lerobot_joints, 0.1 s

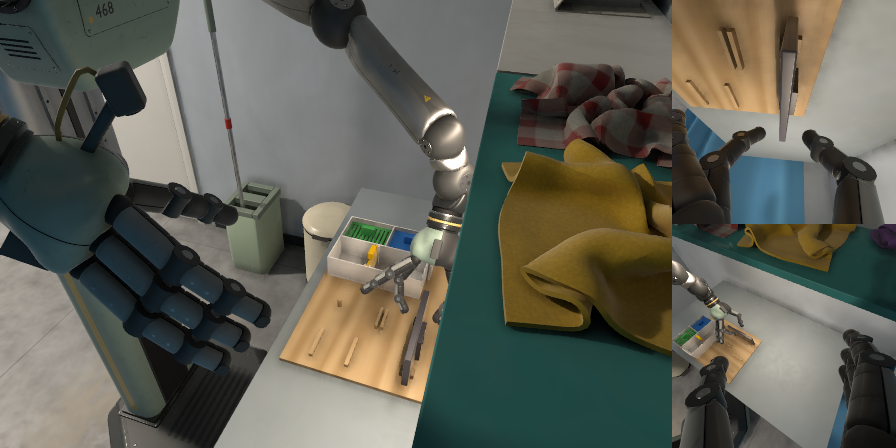R joints -26 69 51 128 -69 2 171, 496 -392 492, 68 36 -64, 52 -85 8, 126, tips 0 -75 145, 23 74 147, 0 74 147, -23 74 147. L joints 71 0 -120 33 -33 38 -39, 631 -45 115, -6 -55 -84, 100 -5 -4, 42, tips 0 30 145, 23 -102 129, 0 -29 147, -23 -103 129. Torso joints 940. Base. Camera 658 -608 726, -25 75 -61, 95 31 0
{"right_j1.pos": -26.3, "right_j2.pos": 69.0, "right_j3.pos": 51.4, "right_j4.pos": 127.6, "right_j5.pos": -69.4, "right_j6.pos": 1.7, "right_j7.pos": 170.8, "right_grip.pos": 100, "right_thumb_x.pos": 0.0, "right_thumb_y.pos": -75.3, "right_thumb_z.pos": 145.1, "right_index_x.pos": 23.0, "right_index_y.pos": 73.6, "right_index_z.pos": 146.7, "right_middle_x.pos": 0.0, "right_middle_y.pos": 73.6, "right_middle_z.pos": 146.7, "right_ring_x.pos": -23.0, "right_ring_y.pos": 73.6, "right_ring_z.pos": 146.7, "left_j1.pos": 70.5, "left_j2.pos": -0.4, "left_j3.pos": -120.0, "left_j4.pos": 33.1, "left_j5.pos": -32.6, "left_j6.pos": 37.7, "left_j7.pos": -39.3, "left_grip.pos": 33, "left_thumb_x.pos": 0.0, "left_thumb_y.pos": 30.5, "left_thumb_z.pos": 144.9, "left_index_x.pos": 23.0, "left_index_y.pos": -102.3, "left_index_z.pos": 129.0, "left_middle_x.pos": 0.0, "left_middle_y.pos": -29.0, "left_middle_z.pos": 146.9, "left_ring_x.pos": -23.0, "left_ring_y.pos": -102.7, "left_ring_z.pos": 129.0, "t1.pos": 939.9, "forward.pos": 0.0, "left.pos": 0.0, "turn_left.pos": 0.0}

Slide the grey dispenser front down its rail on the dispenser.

{"right_j1.pos": -26.3, "right_j2.pos": 68.9, "right_j3.pos": 51.4, "right_j4.pos": 127.6, "right_j5.pos": -69.4, "right_j6.pos": 1.8, "right_j7.pos": 170.7, "right_grip.pos": 100, "right_thumb_x.pos": 0.0, "right_thumb_y.pos": -75.3, "right_thumb_z.pos": 145.1, "right_index_x.pos": 23.0, "right_index_y.pos": 73.6, "right_index_z.pos": 146.8, "right_middle_x.pos": 0.0, "right_middle_y.pos": 73.6, "right_middle_z.pos": 146.7, "right_ring_x.pos": -23.0, "right_ring_y.pos": 73.6, "right_ring_z.pos": 146.8, "left_j1.pos": 70.0, "left_j2.pos": -0.3, "left_j3.pos": -118.1, "left_j4.pos": 32.6, "left_j5.pos": -34.3, "left_j6.pos": 36.8, "left_j7.pos": -41.4, "left_grip.pos": 33, "left_thumb_x.pos": 0.0, "left_thumb_y.pos": 31.0, "left_thumb_z.pos": 144.9, "left_index_x.pos": 23.0, "left_index_y.pos": -101.7, "left_index_z.pos": 129.8, "left_middle_x.pos": 0.0, "left_middle_y.pos": -28.3, "left_middle_z.pos": 146.8, "left_ring_x.pos": -23.0, "left_ring_y.pos": -102.2, "left_ring_z.pos": 129.5, "t1.pos": 939.6, "forward.pos": 0.0, "left.pos": 0.0, "turn_left.pos": 0.0}
